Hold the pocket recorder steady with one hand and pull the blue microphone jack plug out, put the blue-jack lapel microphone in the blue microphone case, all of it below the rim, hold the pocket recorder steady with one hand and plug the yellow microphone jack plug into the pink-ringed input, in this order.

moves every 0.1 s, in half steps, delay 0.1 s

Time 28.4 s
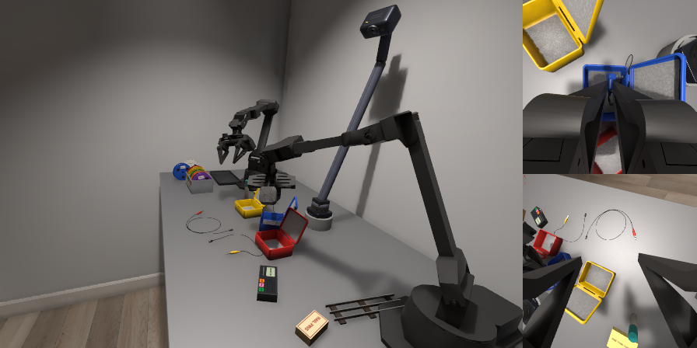C516 R473558472480581445418517554066 L515582442515588544599488490005

L485528519489500507500
L498526515492502507500
L506526513492502507500
L507528511494502506500
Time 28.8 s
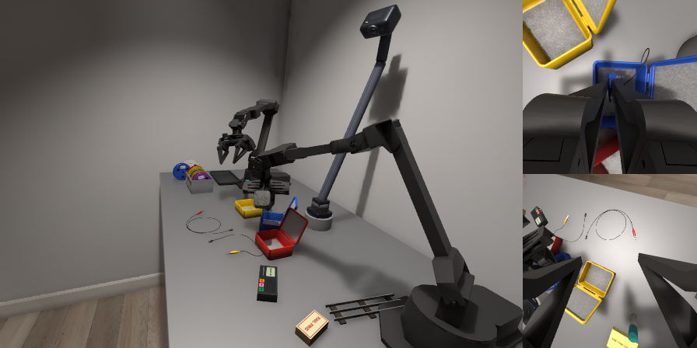C516 R473558472480581445418517554066 L513589443513592538599489491005

L507528508494500506500
L506530506
L505524503495500504500
L503516502
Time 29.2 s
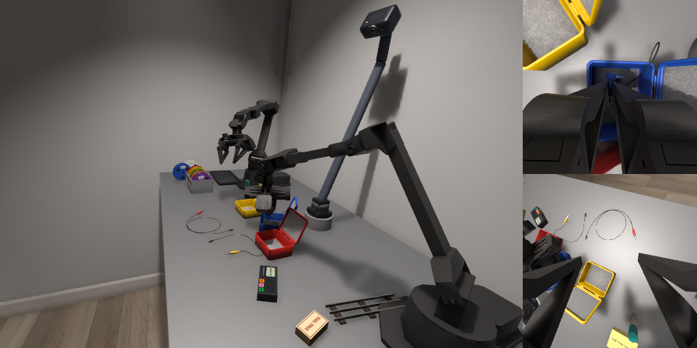C516 R473558472480581445418517554066 L515595444512593534599491490005

L501506503
hold
hold
hold
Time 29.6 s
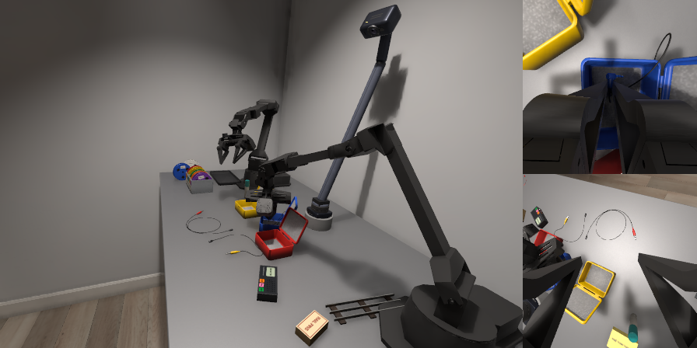C516 R473558472480581445418517554066 L515597444511594533599492490005

R499494495495506488500 L498480503
R500500496495514476500 L500462504
R502506497495522465500 L500432504504498500500
R505504496493528457500 L499400506512498500500
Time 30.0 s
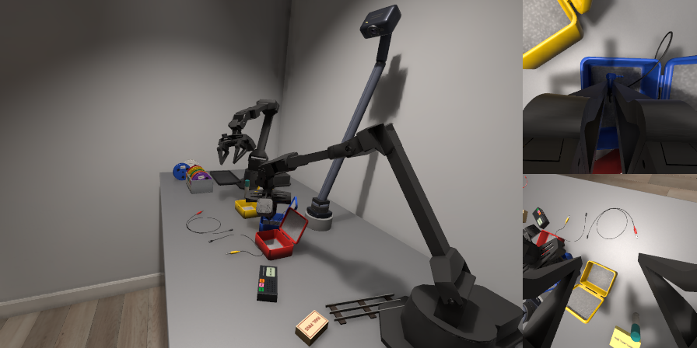C516 R473559472484582445421523557066 L515597444512594531599490491005

R505502491492530449500 L495364509529498498500
R505496487488532445500 L492336509544496495500
R503492483486534444500 L491326504553496491500
R501484478484534444500 L496328495555494488500
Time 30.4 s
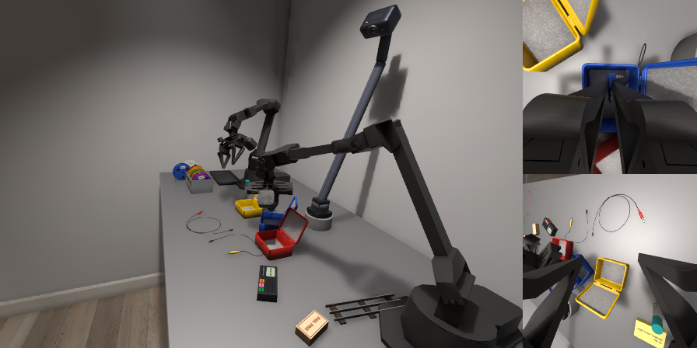C516 R474561472498583444441544567066 L516583444516589542599487490005

R498478476483532446500 L502332489555494488500
R494474474481530450500 L508334486555494488500
R492470474480528454500 L510334483555496488500
R490468473481524461500 L510336483554496487500
